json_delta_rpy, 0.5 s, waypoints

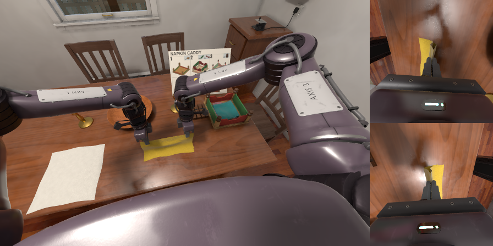R 430 -92 92, -20 0 -98, -98 1 20, 2. L 432 118 91, -20 0 -98, 98 -1 -20, 2. Base. Head -12 56. Camera 126 -14 670, 54 -12 -83, -21 -98 0

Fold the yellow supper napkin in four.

{"right": {"position": {"x": 27.3, "y": 0.0, "z": -28.3}, "rotation": {"roll": 0.0, "pitch": 5.6, "yaw": 0.0}, "grip": 0.00}, "left": {"position": {"x": 27.4, "y": 0.1, "z": -28.5}, "rotation": {"roll": -0.2, "pitch": 5.6, "yaw": 0.0}, "grip": 0.00}, "base": {"forward": 0.0, "left": 0.1, "turn_left": 0.0}}
